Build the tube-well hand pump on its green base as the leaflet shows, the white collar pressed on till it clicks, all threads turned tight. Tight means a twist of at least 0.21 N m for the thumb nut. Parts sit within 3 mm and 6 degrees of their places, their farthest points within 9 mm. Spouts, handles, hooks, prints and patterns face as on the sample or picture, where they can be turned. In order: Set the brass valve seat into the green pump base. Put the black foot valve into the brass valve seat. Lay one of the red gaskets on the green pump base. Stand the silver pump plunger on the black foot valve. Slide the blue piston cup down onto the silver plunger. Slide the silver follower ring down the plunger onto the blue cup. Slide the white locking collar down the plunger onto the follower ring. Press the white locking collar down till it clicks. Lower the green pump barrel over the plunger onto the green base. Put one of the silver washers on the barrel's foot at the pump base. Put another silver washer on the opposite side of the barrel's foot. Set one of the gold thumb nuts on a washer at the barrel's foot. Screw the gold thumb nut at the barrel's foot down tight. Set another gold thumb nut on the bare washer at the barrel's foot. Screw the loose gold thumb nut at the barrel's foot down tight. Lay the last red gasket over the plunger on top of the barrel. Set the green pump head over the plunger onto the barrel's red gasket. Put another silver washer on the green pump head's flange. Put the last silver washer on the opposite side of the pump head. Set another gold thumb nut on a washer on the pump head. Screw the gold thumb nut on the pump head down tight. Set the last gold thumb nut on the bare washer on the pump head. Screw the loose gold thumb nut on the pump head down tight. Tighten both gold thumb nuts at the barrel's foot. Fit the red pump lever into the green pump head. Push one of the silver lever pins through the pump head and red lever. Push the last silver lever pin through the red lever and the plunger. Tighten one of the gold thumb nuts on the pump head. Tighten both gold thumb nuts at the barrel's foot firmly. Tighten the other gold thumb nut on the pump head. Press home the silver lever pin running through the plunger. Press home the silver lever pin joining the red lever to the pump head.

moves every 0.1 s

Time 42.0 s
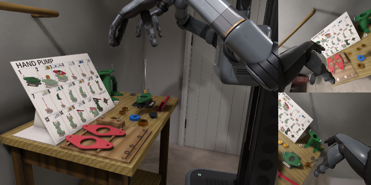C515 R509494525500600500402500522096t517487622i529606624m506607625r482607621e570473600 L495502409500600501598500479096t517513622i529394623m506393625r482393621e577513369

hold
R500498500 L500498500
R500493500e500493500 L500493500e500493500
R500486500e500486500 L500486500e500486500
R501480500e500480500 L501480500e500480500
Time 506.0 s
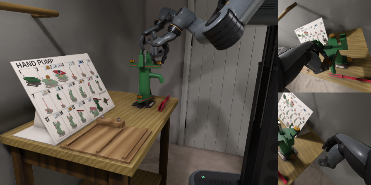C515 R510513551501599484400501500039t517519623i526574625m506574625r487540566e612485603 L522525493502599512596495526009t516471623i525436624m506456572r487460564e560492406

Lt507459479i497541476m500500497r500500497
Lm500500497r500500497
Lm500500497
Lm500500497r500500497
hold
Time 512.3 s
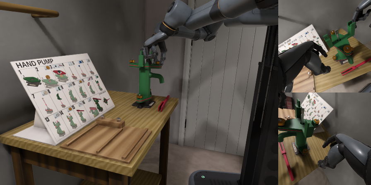C515 R511534539509598483404504473031t517515624i527581625m506544575r487540566e608489599 L516524471511598515595494471021t517480624i526428625m506456575r487460567e572466374

R501527483499490499500i500495500 L479520490504518498500
R502526483499490499500t500501500i500496500 L477526495504517498500
R501526484499490499500t500503500 L475533503503515499500
R501527484499490499500t500504500 L477540513502510500500
R500525484499490499500i500496499m500500499 L480543521501504500500
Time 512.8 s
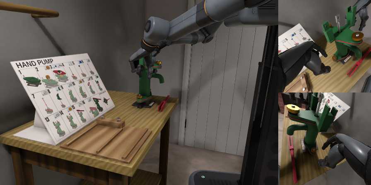C515 R512548530515598484411506455024t517518624i526572625m506544575r487540566e603493595 L504538469519597516582494443021t517480624i526428625m506456575r487460567e566468378

R500522484499492499500t500511498i499489497m500500497r500500498 L484542524
R498517485499495499500t500502500i500499500m500500499r500500501 L489538525e487527529
R497513486500497500500t500499500i501504501m500500501r500500501 L497530523
R496510487r500500501 L503521520
R497509488500500500500 L504511511
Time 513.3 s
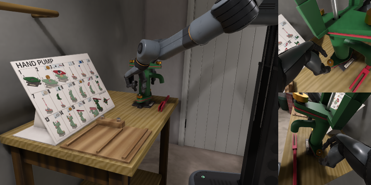C515 R510559521518597485417507445019t517522623i526571625m506544575r487540567e597496589 L498558482520597517581494441021t517480624i526428625m506456575r487460567e560481392

R497508488 L502504504
R497504493
hold
hold
hold
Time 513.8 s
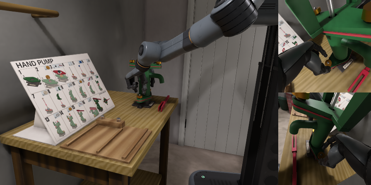C515 R509561518518597485417507445021t517521623i526572625m506544575r487540567e595497587 L499559483519597517581494442021t517480624i526428625m506456575r487460567e560483393

hold
hold
hold
hold
R501505500 L501505500
R501509500 L501509499
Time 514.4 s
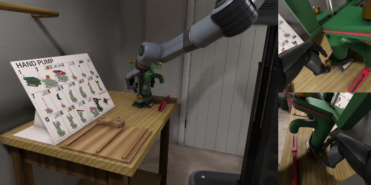C515 R510562518518597485417507445021t517521623i526572625m506544575r487540567e596497587 L499561483519597516581494442021t517480624i526428625m506456575r487460567e560483393

R501510499 L501512499
R500508499 L500511500
L501507500
R500502500
hold
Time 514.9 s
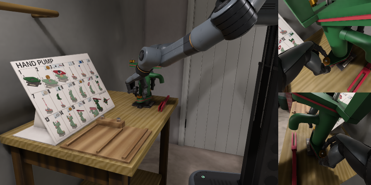C515 R510565518518597485417507445021t517521623i526572625m506544575r487540567e596498585 L499564483519597517581494442021t517480624i526428625m506456575r487460567e561485394

hold
Rt500503500i500497500 Lt500497500i500503500
Rt500505500i500495500 Lt500495500i500506500
Rt500505500 Lt500495500
Rt500504500i500495500 Lt500495500i500506500
Rt500504500i500500499 L500500500t500495500i500501500
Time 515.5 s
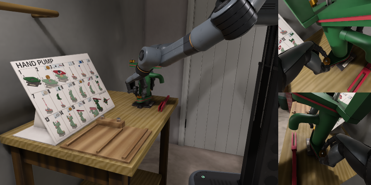C515 R510565518518597485417507445014t517526623i525568625m506544575r487540567e596498585 L499564483519597517581494442014t517475624i525432625m506456575r487460567e561485394

Lt500496500
Rt500507498i499490497m500500499 Lt500500499i500504499
Rt502523492i498473491m500500497r500500497 Lt501485495i498520493m500500498r500500499
Rt505537483i497461481 Lt503469487i497535484m500500497r500500497
Rt506541480i497459477m500500497r500500497 Lt506458479i496544474
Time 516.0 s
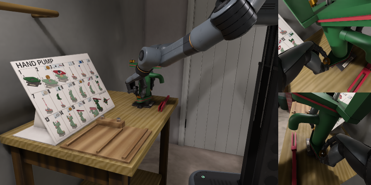C515 R510565518518597485417507445010t517528623i525565624m506544572r487540564e596498585 L499564483519597517581494442009t515471623i525435625m506456573r487460565e561485394

Rm500500497r500500497 Li496542475m500500497r500500497
Ri497459477m500500497r500500497 Lt508460480m500500497r500500497
Rm500500497r500500497 Lm500500497r500500497
Rm500500497r500500497 Lm500500497r500500497
hold
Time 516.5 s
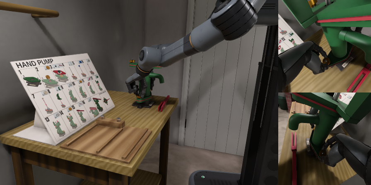C515 R510565518517597485416506446009t517529623i525565624m506544568r487541560e596499585 L499564483519597517581494442008t514469622i525435625m506456568r487460560e561485394

R500500500500500500500m500500497r500501497 L499500499499502500500t510461480m500500497r500499497
R501499501500505500500 L499500499499507500500
R501499501500511500500m500500497 L499499500500513500500m500500497r500499498
R501500501500514500500i497459476r500501499 L499500500500516500500
R501499501500515500500 L499500500500516500500m500499498r500499499
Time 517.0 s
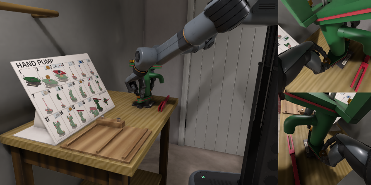C515 R510565518515597482408506460008t513530622i525565624m506544564r487542557e601501583 L499564483521597513570494429008t517470623i525435625m506456565r487459558e556480395

R500499502500515500500 L499499501500516500500
R500500502500515500500 L500499501499517499500
R500499502501516500500 L500499501499517499500
R500499503501515500500t514538481m500501499 L501499501500516500500
R500500503501512501500 L501499501500513500500
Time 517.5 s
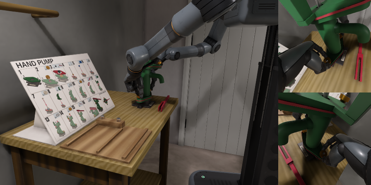C515 R511565517510597478401507486006t509532621i525564624m506545564r487542557e608507576 L498564483523597507548495413010t522471623i525435625m506455564r487458557e548474399

R501500500500498500500 L501500500500498500500t501459479r500499499
hold
L501499500
Rt516538481i497460476
hold
R501500501500501500500 Lt500459479
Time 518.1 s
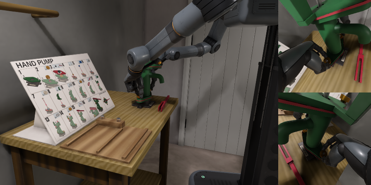C515 R511565517510597479402507483007t510531622i525564624m506545563r487542557e608507576 L498564483523597508552495415010t521471623i525435625m506455564r486457556e549474398

R500499502500505500500t517538481i497459476
R500499502501510500500
R500500502501512500500
R501500502500513500500
R501500502500510500500t518539480
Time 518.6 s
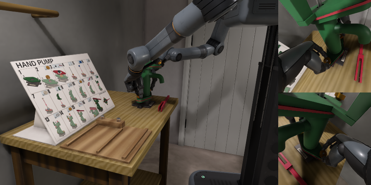C515 R511565517506597477400507500006t510532622i525564624m506545563r487542557e612510571 L498564483523597508552495415010t519471623i525435625m506455564r486457556e549474398

R501500502500507500500
R501500502500506500500
R500500500500499500500 L500500500500500500500
Rt520538480
hold
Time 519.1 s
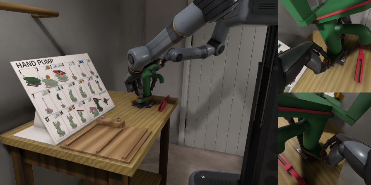C515 R511565517506597477400506501007t510532622i525564624m506545563r487542557e612510570 L498564483523597509554495416010t519471623i525435625m506455564r486457556e549474398

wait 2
Rt515530488i498467484 Lt500468487i497533484
Rt506511497i499488496 Lt499489497i499512497
Rt500499500i500501500 Lt500501500i500499500
Rt500499500i500501500
Rt501498500i500502500 Lt500501500i500498500
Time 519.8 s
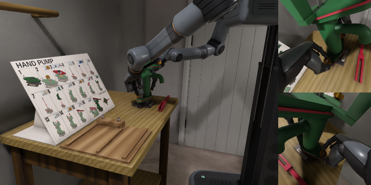C515 R511565517506597477400506501010t509530622i525567625m506545563r487542557e612510570 L498564483523597508553495415013t519473623i525433625m506455564r486457556e549474398

Rt501498500i500502500 L501500501t500501500i500498500
Rt502493500i500505500m500499502r500499502 Lt499506500i500495500m500500502r500501502
Rt505489501i501508500m500499505r500499505 Lt499509500i501493500m500501505r500501505
Rt505492501m500500506r500498506 Lt498507500i500495500m500500506r500501505
Rt504496501i500502500m500500506r500499506 Lt499503500i500499500m500500506r500501505
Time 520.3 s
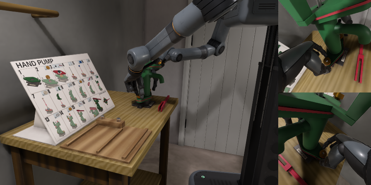C515 R511565517506597477400506502024t514520623i526575625m506544568r487541562e612510570 L498564483523597508552495415024t518482624i526426625m506456569r487458561e549474398

Rt503500501i500498500m500500506r500499505 Lt499499500m500500506r500501505
Rm500499505 Lr500501505
Ri500499500r500500502 Lm500501503
Rm500500502
Lm500500501
hold
R500498500 L500498500
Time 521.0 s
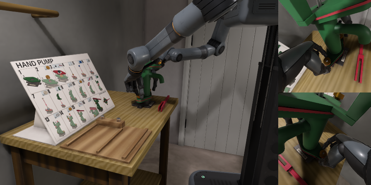C515 R511565517506597477400506502022t517520624i526573625m506544575r487540566e612510570 L498564483523597508552495415022t517480624i526427625m506456575r487459566e549474398

R500492500 L500492500
R500487501 L500486500
R500489500 L500489500
hold
L501500500
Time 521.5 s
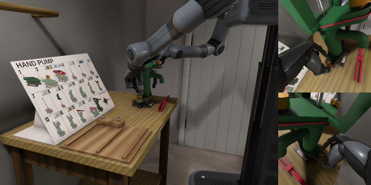C515 R511561517506597477400506502022t517520624i526573625m506544575r487540566e612510571 L498560483523597508553495415022t517480624i526427625m506456575r487459566e549472397

hold
hold
hold
R500501501500497500500t500502500i500498500
R500501501500494500500t501511498i499490498m500500498r500500499
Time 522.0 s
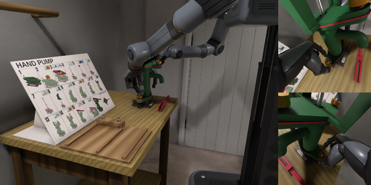C515 R511561517507597478400506499021t517521624i526572625m506544575r487540566e612510571 L498560483523597508552495415022t517480624i526427625m506456575r487459566e549472397

R500501501500493500500t500503500i500498500m500500501r500500501
R499501500500492500500t501511498i499490498m500500498r500500499
R499501500500492500500t500495501i501504501m500500501r500500501
R500501500500493500500
R500501500500493500500
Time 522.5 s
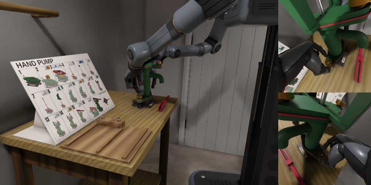C515 R511562518510597479401507485017t517523623i526569625m506544574r487540567e609508575 L498560483523597508552495415022t517480624i526427625m506456575r487459566e549472397

R499502501500492500500
R499502500500492500500
R500502500500493500500
R500501500500493500500
R499501500500493500500
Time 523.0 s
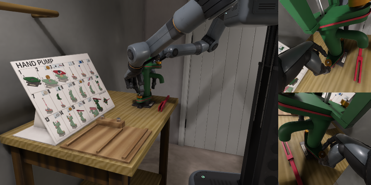C515 R510563518513597480404507472019t517522624i526570625m506544575r487540567e606505579 L498560483523597508552495415022t517480624i526427625m506456575r487459566e549472397

R499502500500493500500
R500504500500493500500
R500505500500494500500
R499504500500495500500
R500502500500497500500
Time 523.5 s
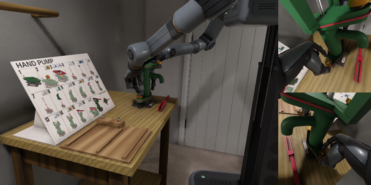C515 R510565518515597482408507461019t517522624i526570625m506544575r487540567e602503581 L498560483523597508552495415022t517480624i526427625m506456575r487459566e549472397

hold
R500500500
hold
Rt500504500i500498500
Rt500506500i500496500
Rt500506500i500496500
Rt500505500i500496500
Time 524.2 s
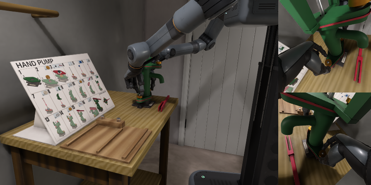C515 R510565518515597482408507461013t517527624i525567625m506544575r487540567e602503582 L498560483523597508552495415022t517480624i526427625m506456575r487459566e549472397

Rt500499500i500495500
Rt501515495i499485495m500500499r500500499
Rt503531487i497470486m500500497r500500497
Rt506543478i497460476
Rt506542479i497462477m500500497r500500497
Rt507542479i497461477m500500497r500500497
R500499501500499500500m500500497r500500497
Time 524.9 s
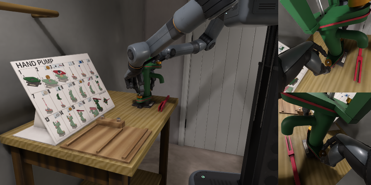C515 R510565518515597482408507462009t515529623i525564624m506544571r487540563e602503581 L498560483523597508552495415022t517480624i526427625m506456575r487459566e549472397

Rm500500497r500500497
hold
R500499501500500500500m500500497r500500497
R500500501500504500500
R501500501500508500500
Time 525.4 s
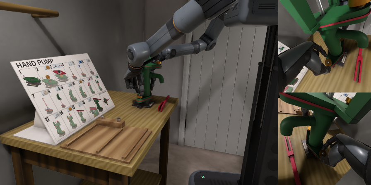C515 R510565518514597481406507466008t514530623i525564624m506544566r487540558e603504581 L498560483523597508552495415022t517480624i526427625m506456575r487459566e549472397

R501499501500510500500t509541479m500500497r500501499
R501500501500511500500
R501500502500511500500
R501500502500511501500m500501499r500501499
R500500502501512501500
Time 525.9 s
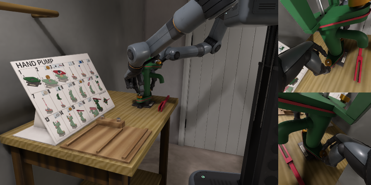C515 R511565517509597479401506485007t511531622i525564624m506545563r487542557e609508575 L498560483523597508553495415022t517480624i526427625m506456575r487459566e549472397

R500500502500512500500
R500500503500512500500t515539480i497460476r500501499
R500500503500511500500
R500500503501508500500
hold
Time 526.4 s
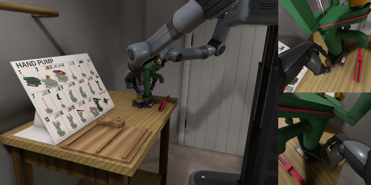C515 R511565517506597478400506502006t509532621i525564624m506545563r486543556e613511569 L498560483523597508552495415022t517480624i526427625m506456575r487459566e549472397

Rt518538480
hold
R500500503500501500500
R500500503500505500500t519538480
R500499504500509500500
R500499503500510500500
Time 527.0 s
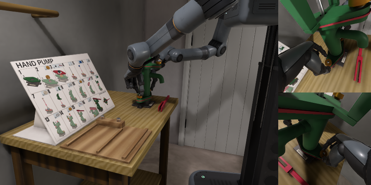C515 R511565517505597477400506507006t509532621i525564624m506545563r486543556e614512567 L498560483523597508552495415022t517480624i526427625m506456575r487459566e549472397

R500500503500510500500t520539480e504503492
R500500501500500500500
hold
Rt521539479
hold
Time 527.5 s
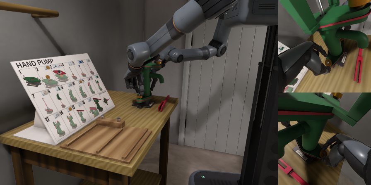C515 R511565517504597477401506509006t510532621i525564624m506545563r486543556e614512567 L498560483523597508552494415022t517480624i526427625m506456575r487459566e549472397

hold
Rt518537483i498462479
Rt510517495i498481493
Rt500499500i500501500
hold
Rt500499500i500502500
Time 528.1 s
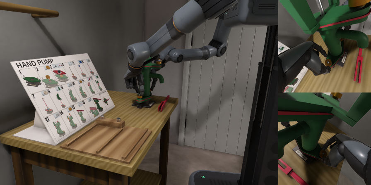C515 R511565517504597477401506509009t509530622i525566625m506545563r486543556e614512567 L498560483523597508552495415022t517480624i526427625m506456575r487459566e549472397

Rt501498500i500501500
Rt501497500i500503500
Rt505489501i501508500m500499505r500498504
Rt506490501i501509500m500498507r500499505
Rt505493501i500504500m500499508r500500507
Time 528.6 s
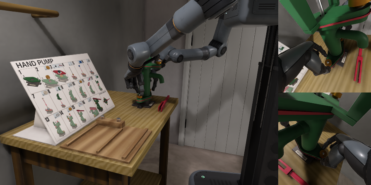C515 R511565517504597477401506510021t513521623i526574625m506544567r487541559e614512567 L498560483523597508552495415022t517480624i526427625m506456575r487459566e549472397

Rt503498501i500499500m500500506r500499506
Rm500501505r500499505
Ri500498500m500500503
Rt501501500r500500502
Rm500500501
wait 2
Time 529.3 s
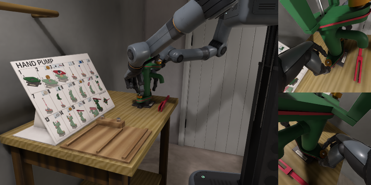C515 R511565517504597477401506510022t517520623i526573625m506544575r487541566e614512567 L498560483523597508552495415022t517480624i526427625m506456575r487459566e549472397

R500494500
R501488500
R501489500
R500494500
hold
